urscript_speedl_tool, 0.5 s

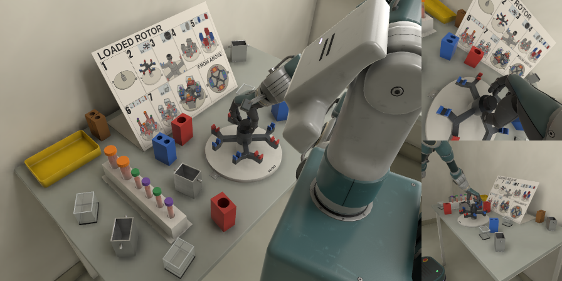R 93 678 745, 1 100 0, -63 1 78, 46, tips 15 16 124, 24 77 125, 6 77 125, -10 41 64, -22 39 58. Base. Camera 1583, -1 71 71, 100 1 0

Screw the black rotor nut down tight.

speedl(in_tool([0.003, 0.002, 0.000, -0.01, 0.01, -2.16]), a=5)
rq_move(133)
set_thumb([0.000, 0.000, 0.000])
set_index([0.000, 0.000, 0.000])
set_middle([0.000, 0.000, 0.000])
set_ring([0.000, -0.002, 0.002])
set_little([0.001, 0.000, 0.003])
set_base([0.000, 0.000, 0.000])
